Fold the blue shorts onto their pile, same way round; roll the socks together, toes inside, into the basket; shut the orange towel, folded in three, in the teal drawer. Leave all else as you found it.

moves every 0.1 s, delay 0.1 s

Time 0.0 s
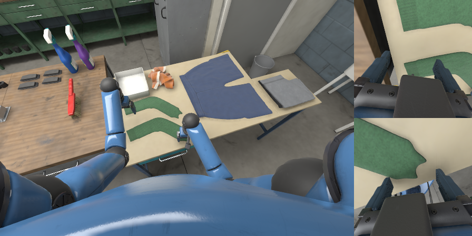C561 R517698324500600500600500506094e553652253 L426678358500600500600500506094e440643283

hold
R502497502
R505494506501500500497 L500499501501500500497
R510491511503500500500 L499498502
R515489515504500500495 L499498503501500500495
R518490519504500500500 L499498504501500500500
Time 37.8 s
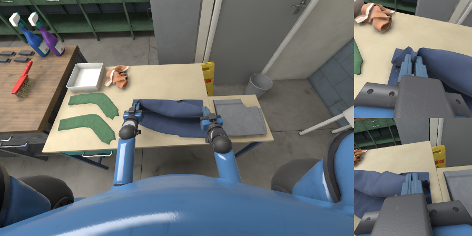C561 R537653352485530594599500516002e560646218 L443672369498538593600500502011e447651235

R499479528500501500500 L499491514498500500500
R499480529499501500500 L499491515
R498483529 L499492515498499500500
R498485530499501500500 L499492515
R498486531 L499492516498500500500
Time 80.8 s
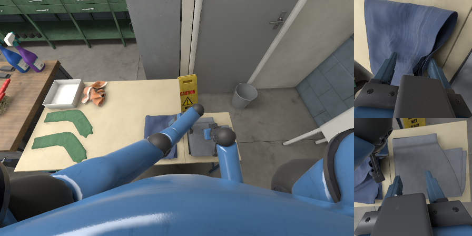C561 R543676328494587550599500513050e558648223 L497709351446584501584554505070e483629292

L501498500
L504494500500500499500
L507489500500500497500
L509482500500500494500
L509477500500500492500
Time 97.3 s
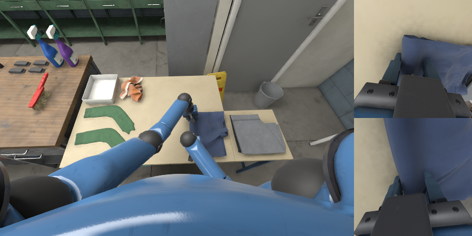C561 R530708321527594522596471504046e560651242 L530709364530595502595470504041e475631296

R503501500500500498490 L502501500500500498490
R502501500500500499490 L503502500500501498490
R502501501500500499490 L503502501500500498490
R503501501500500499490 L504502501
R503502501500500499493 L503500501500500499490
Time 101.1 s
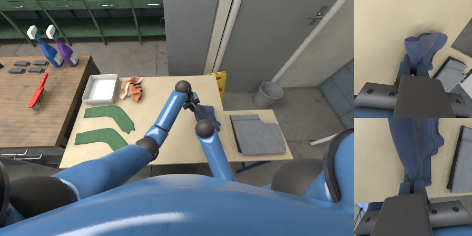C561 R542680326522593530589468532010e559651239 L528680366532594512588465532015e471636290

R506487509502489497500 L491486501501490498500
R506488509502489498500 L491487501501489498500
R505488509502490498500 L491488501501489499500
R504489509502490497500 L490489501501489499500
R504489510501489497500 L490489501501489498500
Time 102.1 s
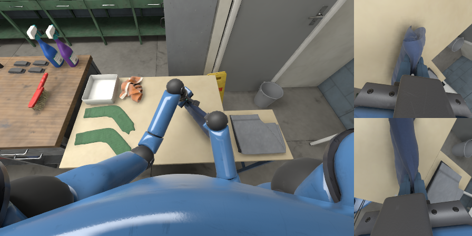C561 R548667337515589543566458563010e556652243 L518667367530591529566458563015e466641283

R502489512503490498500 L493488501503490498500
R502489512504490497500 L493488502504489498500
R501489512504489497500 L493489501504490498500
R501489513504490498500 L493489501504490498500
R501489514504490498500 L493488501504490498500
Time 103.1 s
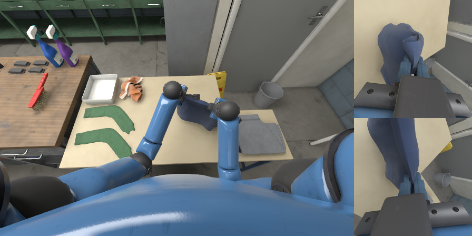C561 R549655352502581558534445576010e554652252 L510655369520584551534445577015e464644277

R499489516504490498500 L493488501505490498500
R498489516504490498500 L493489501505490499500
R498489517504490499500 L492489501504490499500
R497488518505490499500 L492488502504490499500
R495488518505490499500 L492488504505489499500
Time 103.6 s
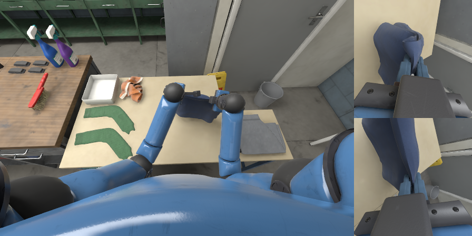C561 R548649361492577563517439577010e554651260 L506649370512579560517438577014e464644275

R494488519505490499500 L492488505505489500500
R494489519504490500500 L492488505505490500500
R494490518504491500500 L492489505504491500500
R494491516504493500500 L493491504504492500500
R495493512503494499500 L495493503503494500500
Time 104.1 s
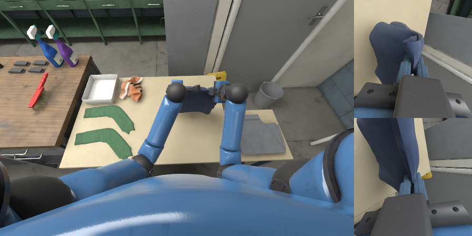C561 R545643372480572567502432573010e555650269 L502643373501573568502432573014e466644276

R497495507502496499500 L496495502502496500500
R498496503 L498497501
hold
R500500499500500500500
hold
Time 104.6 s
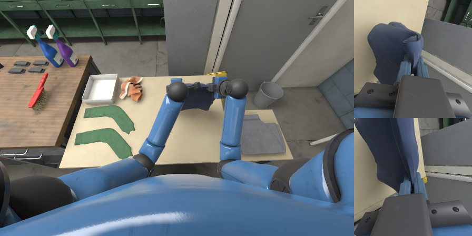C561 R543641376477570568497430571010e555649273 L500641374496571570498430571014e467643276

hold
hold
hold
hold
hold
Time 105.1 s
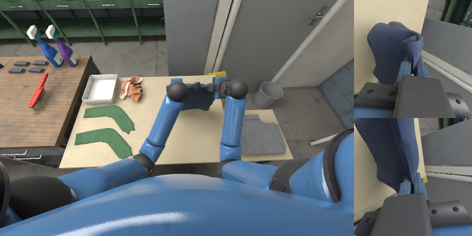C561 R543641376476570568497430571010e555649273 L500641374496571570498430571014e467643276

hold
hold
hold
hold
hold
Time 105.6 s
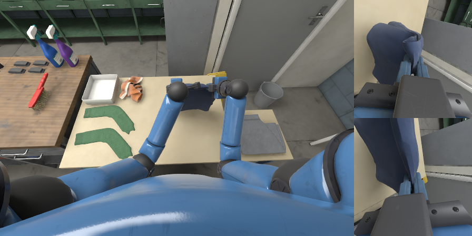C561 R543641376476570568497430571010e555649273 L500641374496571570498430571014e467643277

hold
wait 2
B500499500
B499496500
R501499500 B498490500
B496483500
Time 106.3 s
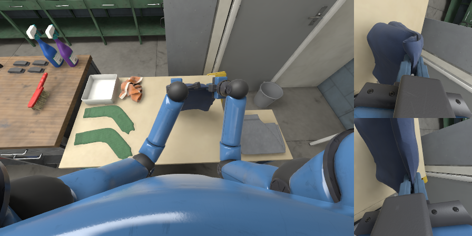C561 R544641376477570568497430571010e555649273 L501641374497571570498430571014e467643276

B495477500
B494472500
B493468500
B492464500
B492460500
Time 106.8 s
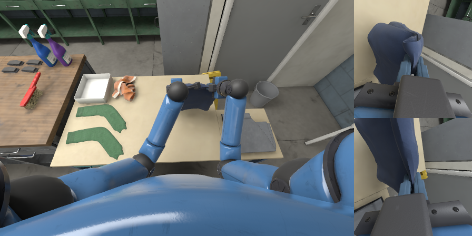C561 R544641376476570568498430571010e553649273 L500641374496571570498430571014e465643277

B491456500
B490453500
B490451500
B489449500
B489448500
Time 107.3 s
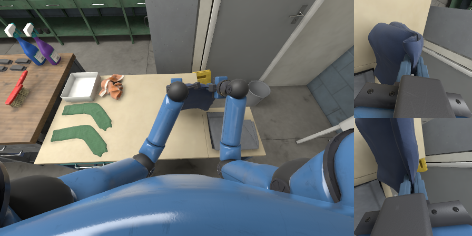C561 R544641376476570568498430571010e552649273 L500641374496571570498430571014e464643277

B489449500
B489449500
B489450500
B490452500
B491455500
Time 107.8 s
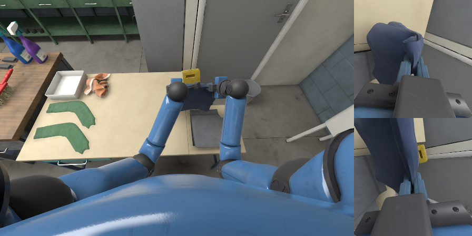C561 R544641376476570568498430571010e552649273 L500641374496571570498430571014e464643277

B491457500
B491461500
L498499499 B492465500
B494470500
B495475500
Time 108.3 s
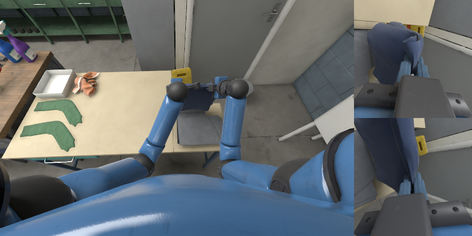C561 R543641376476570568498430571010e553649273 L500641374496571570498430571014e464643277

B496480500
B497486500
B498492500
hold
hold
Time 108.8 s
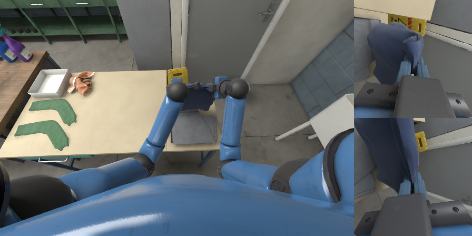C561 R543641376476570568498430571010e554649273 L500641374496571570498430571014e466644276

hold
L499499500
hold
hold
hold
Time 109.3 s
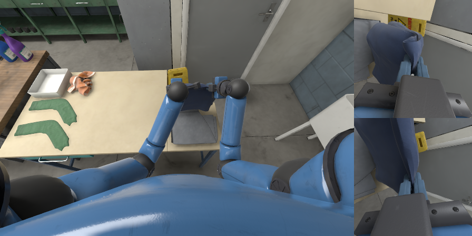C561 R544641376476570568497430571010e555649273 L500641374496571570498430571014e467643276

hold
hold
R500499505 L500499505
R501500510 L501500511
R503501516 L502501517
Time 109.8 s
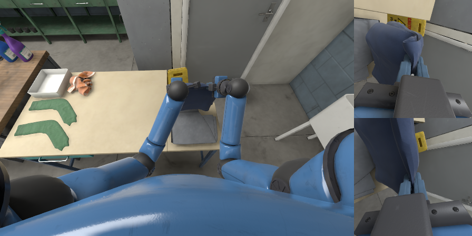C561 R544641378476570568497430571010e555649274 L501641376496571570498430571014e467643277

R503502521 L503502521
R503504523 L503504523
R502506522 L502507522501500499500
R502508518501500499500 L501508518
R501510513 L501509513
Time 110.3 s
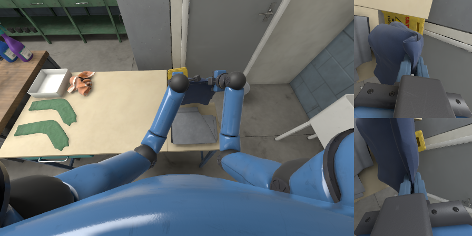C561 R545644389476570567497430571010e555646281 L502644387497571570497430571014e469640284

R500514508502500500500 L501514508502500499500
R500518504503500500500 L500518504503500500500
R501519500504500500500 L500519501503500500500
R500517497504500500500 L500517497504500500500
R500513488504500500500 L500514487504500500500
